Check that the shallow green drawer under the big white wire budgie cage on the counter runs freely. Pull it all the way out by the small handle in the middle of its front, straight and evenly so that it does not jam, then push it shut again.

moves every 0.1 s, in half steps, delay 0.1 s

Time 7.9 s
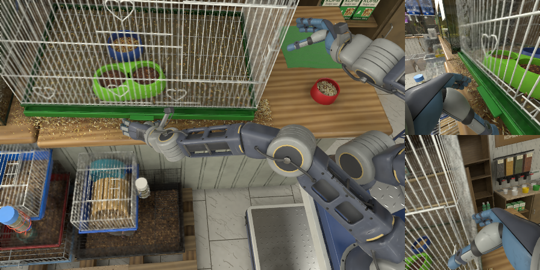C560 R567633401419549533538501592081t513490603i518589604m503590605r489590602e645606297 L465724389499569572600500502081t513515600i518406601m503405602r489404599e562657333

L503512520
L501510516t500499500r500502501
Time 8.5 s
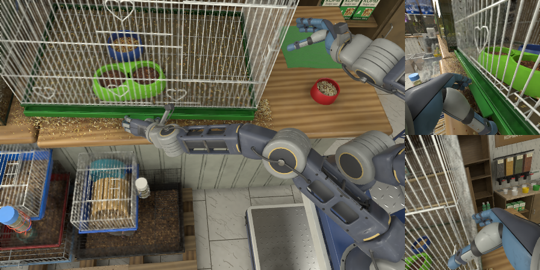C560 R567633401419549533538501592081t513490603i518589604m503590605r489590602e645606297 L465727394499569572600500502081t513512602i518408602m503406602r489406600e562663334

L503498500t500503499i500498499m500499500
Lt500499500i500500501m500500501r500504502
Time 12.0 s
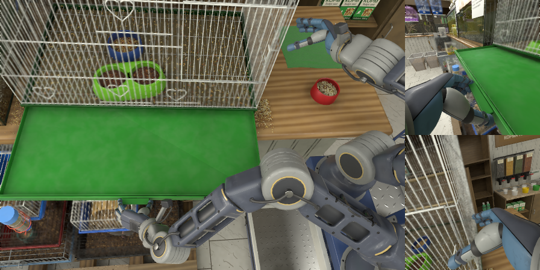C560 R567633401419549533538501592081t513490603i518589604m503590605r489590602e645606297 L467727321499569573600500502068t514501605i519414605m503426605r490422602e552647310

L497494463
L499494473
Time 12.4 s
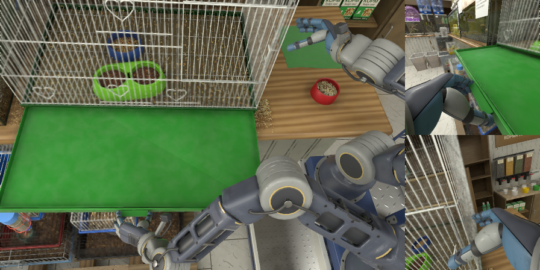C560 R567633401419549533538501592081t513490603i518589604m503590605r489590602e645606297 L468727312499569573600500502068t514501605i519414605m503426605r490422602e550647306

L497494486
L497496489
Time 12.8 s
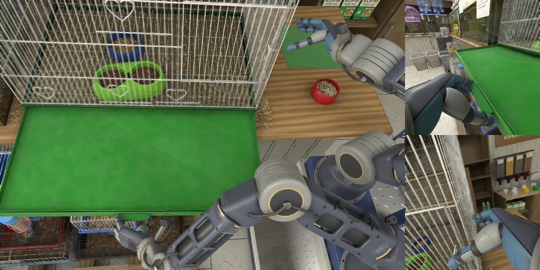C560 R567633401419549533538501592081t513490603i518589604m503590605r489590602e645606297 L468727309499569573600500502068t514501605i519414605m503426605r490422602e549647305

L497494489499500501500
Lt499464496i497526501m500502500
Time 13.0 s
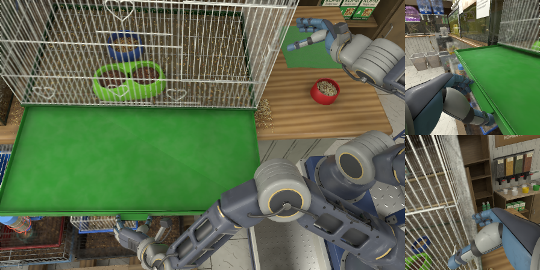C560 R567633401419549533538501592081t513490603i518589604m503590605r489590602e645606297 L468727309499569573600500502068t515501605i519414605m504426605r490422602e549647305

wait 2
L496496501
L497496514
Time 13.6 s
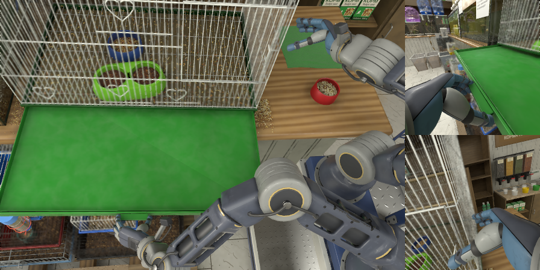C560 R567633401419549533538501592081t513490603i518589604m503590605r489590602e645606297 L467727310499569572600500502067t513501605i517415605m503428605r490422602e550647306

L497496565e514504534
L497496576e517506540
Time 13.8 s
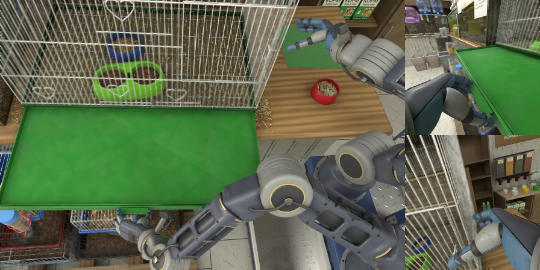C560 R567633401419549533538501592081t513490603i518589604m503590605r489590602e645606297 L467727316499569572600500502067t513501605i517415605m503428605r490422602e551647308

L496496583e517506540
L497496588e517506537
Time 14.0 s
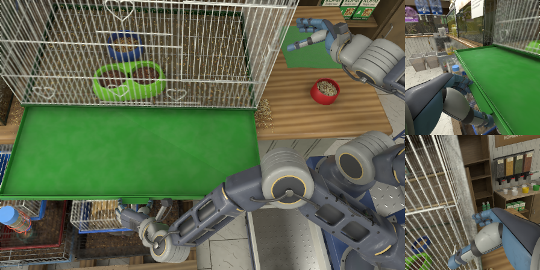C560 R567633401419549533538501592081t513490603i518589604m503590605r489590602e645606297 L467727324499569572600500502067t513501605i517415605m503427605r490422602e553647313

L495496589e518506535
L495496589e517510534
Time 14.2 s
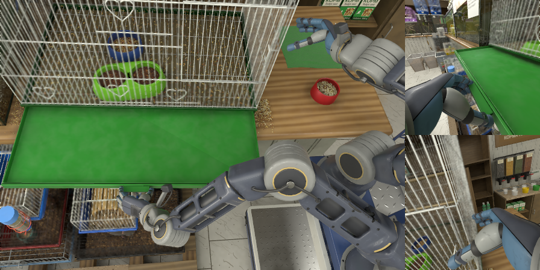C560 R567633401419549533538501592081t513490603i518589604m503590605r489590602e645606297 L467727333499569572600500502067t513501605i517415605m503427605r490422602e555648317

L497496591e517512534
L497496591e515514533
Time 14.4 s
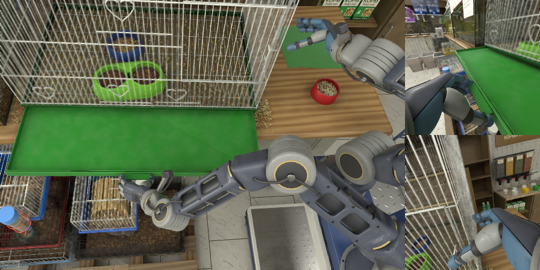C560 R567633401419549533538501592081t513490603i518589604m503590605r489590602e645606297 L467727343499569572600500502067t513501605i517415605m503427605r490422602e557649321

L498496589e513516530
L497496588e513518527
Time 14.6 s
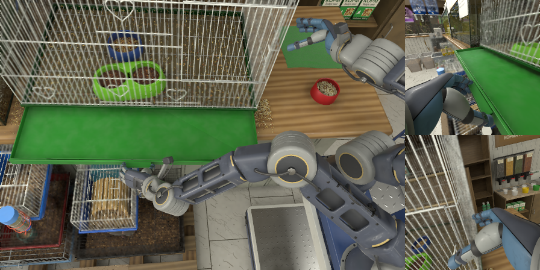C560 R567633401419549533538501592081t513490603i518589604m503590605r489590602e645606297 L467727350499569572600500502067t513501605i517415605m503427605r490422602e559650324

L497498591e511522525
L498498589e507524521
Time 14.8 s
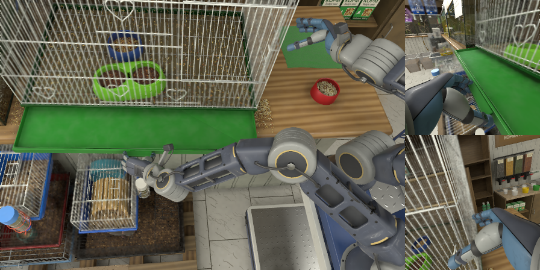C560 R567633401419549533538501592081t513490603i518589604m503590605r489590602e645606297 L466727362499569572600500502067t512501605i517415605m503427605r490422602e560652327

L498496589e507528521
L497496588e504532518
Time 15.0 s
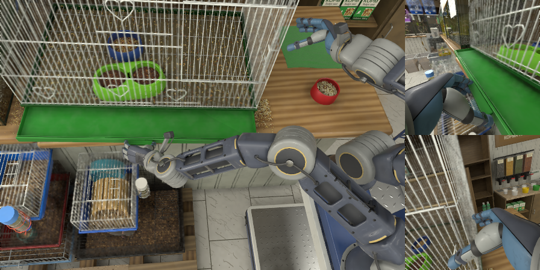C560 R567633401419549533538501592081t513490603i518589604m503590605r489590602e645606297 L466727372499569572600500502067t512501605i517414604m503427605r490422602e561654330

L498498578e501532516
L500498565e500530511
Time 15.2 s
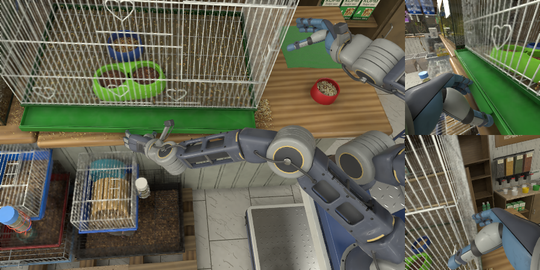C560 R567633401419549533538501592081t513490603i518589604m503590605r489590602e645606297 L466727380499569572600500502067t512501605i517414604m503427605r490422602e562657332

L498496552e500528508
L500496542
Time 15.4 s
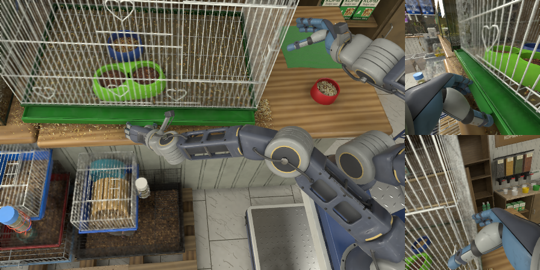C560 R567633401419549533538501592081t513490603i518589604m503590605r489590602e645606297 L466727389499569572600500502067t512501605i517414604m503427605r490422602e562661333

L500498531
L500498523
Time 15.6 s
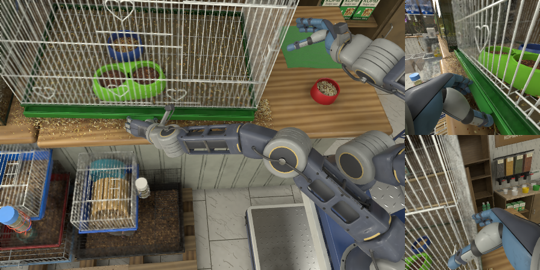C560 R567633401419549533538501592081t513490603i518589604m503590605r489590602e645606297 L466727394499569572600500502067t512500605i517414604m503427605r490422602e562663334

L501496516
L500498511
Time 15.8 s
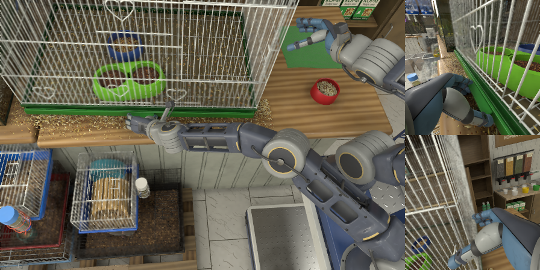C560 R567633401419549533538501592081t513490603i518589604m503590605r489590602e645606297 L465727397499569572600500502067t512500605i517414604m503427605r490422602e562665335

L500498511t500465496i500528502
L500498508
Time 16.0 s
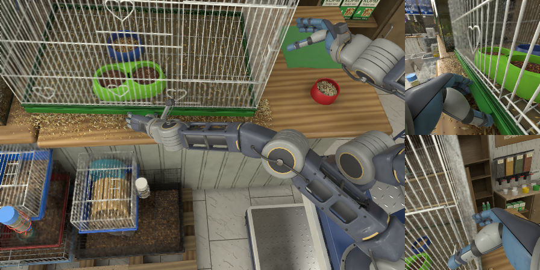C560 R567633401419549533538501592081t513490603i518589604m503590605r489590602e645606297 L465727398499569572600500502067t512500605i517414604m503427605r490422602e562666335

L501498507
L501498507
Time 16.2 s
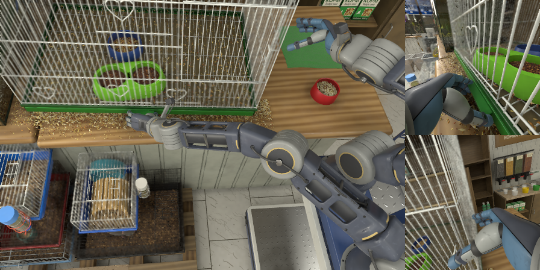C560 R567633401419549533538501592081t513490603i518589604m503590605r489590602e645606297 L465727399499569572600500502067t512500605i517414604m503427605r490422602e562667335

L501498507
L501498507
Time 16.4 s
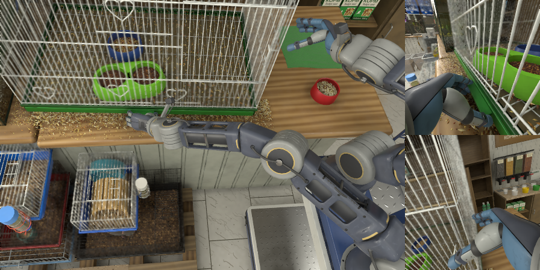C560 R567633401419549533538501592081t513490603i518589604m503590605r489590602e645606297 L465727399498569572600500503067t511501605i517414605m502427605r490422602e562667335

hold
hold
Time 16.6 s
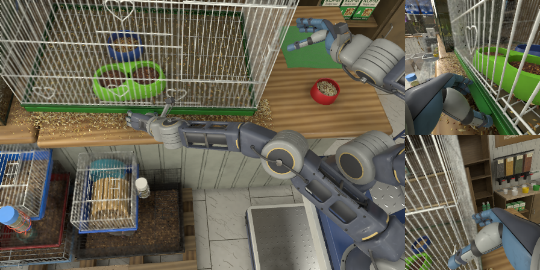C560 R567633401419549533538501592081t513490603i518589604m503590605r489590602e645606297 L465727399498569572600500503067t511501604i517415605m502427605r490422602e562667335

L501498504t501482500i500513502m501500500
L501498501t501500500i500500501m500499500
L503498500t500502500i500498500m500498500r500498500
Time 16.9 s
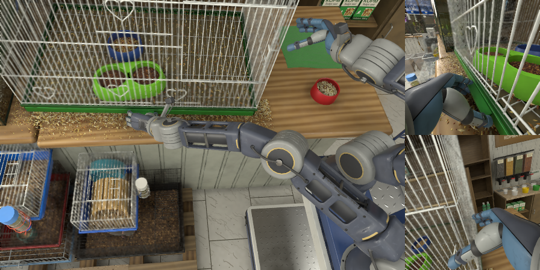C560 R567633401419549533538501592081t513490603i518589604m503590605r489590602e645606297 L465727399498569572600500503068t511501604i517414605m502427605r490422602e562667335

Lt500504500i500497499m500495500r500495500
L501498501t500508499i500493497m500482500r500491500
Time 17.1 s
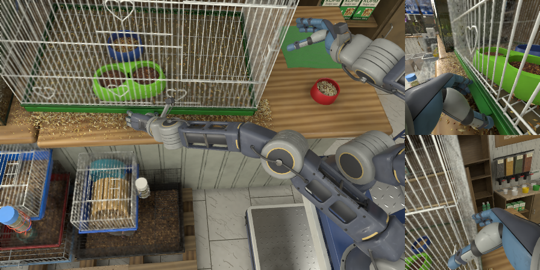C560 R567633401419549533538501592081t513490603i518589604m503590605r489590602e645606297 L465727399498569572600500502071t512503604i517412604m502427605r490422602e562667335

Lt501514495i500489493m501478497r500486497
Lt501510496i500488491m502476494r500488497
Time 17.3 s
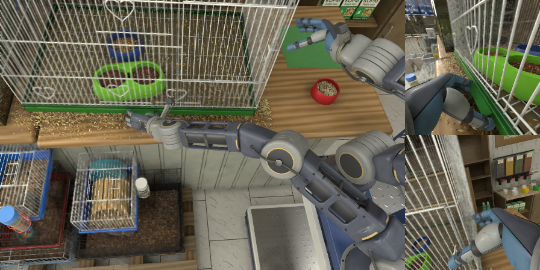C560 R567633401419549533538501592081t513490603i518589604m503590605r489590602e645606297 L465727399498569572600500502075t511505604i517412604m502424605r490419602e562667335

L503498497t501505497i500495496m502490496
L503494489t501501499i500502501m501499499
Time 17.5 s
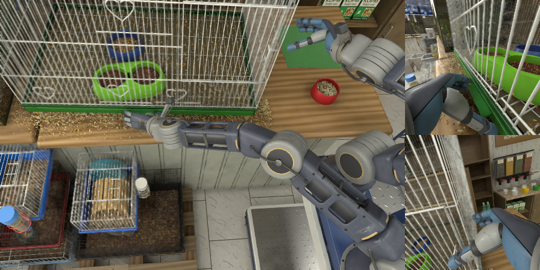C560 R567633401419549533538501592081t513490603i518589604m503590605r489590602e645606297 L465727399499569572600500502081t512515601i517403599m503405603r489408600e562667335

L503488480i500504504m500504501
L503484472
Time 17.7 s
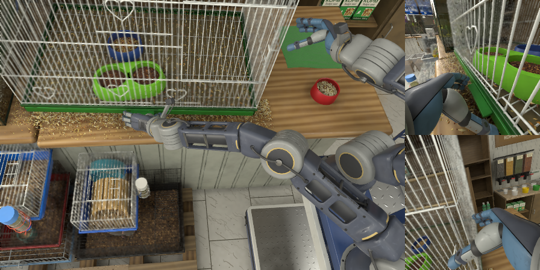C560 R567633401419549533538501592081t513490603i518589604m503590605r489590602e645606297 L465727399499569572600500502081t513516600i517401598m504401601r489405600e562666335

L503480463
L503472452
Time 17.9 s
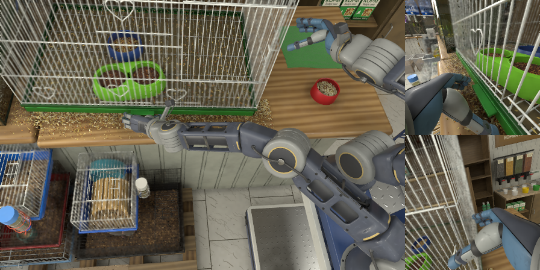C560 R567633401419549533538501592081t513490603i518589604m503590605r489590602e645606297 L465726396498569572600500502081t513516600i517404600m503404602r489405600e562663334

L503468443m500501500
L503460435
